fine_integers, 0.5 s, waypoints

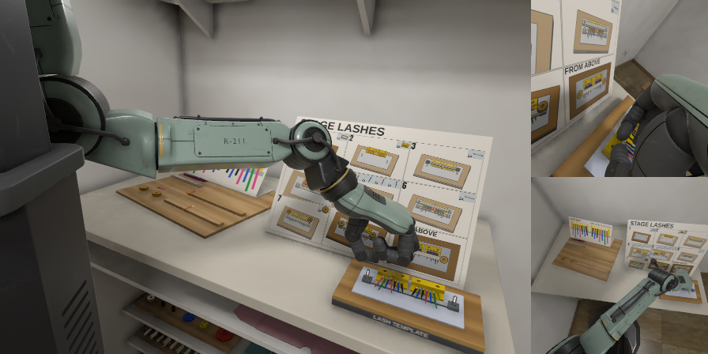R 146 -520 51, -2 -13 -99, -33 -94 13, 0, tips 22 43 129, 24 70 131, 8 52 89, -13 48 80. Base. Camera -353 -259 384, 94 -9 -32, -8 -100 3
14636,-52022,5141,29649,-5005,105,0,2209,4293,12866,2422,6982,13077,826,5203,8935,-1319,4843,7978,0,0,0

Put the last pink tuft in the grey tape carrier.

28908,-38000,5047,30442,324,370,50,2220,4350,12872,2413,6971,13067,820,5237,8896,-1300,4803,7945,-3,12,2
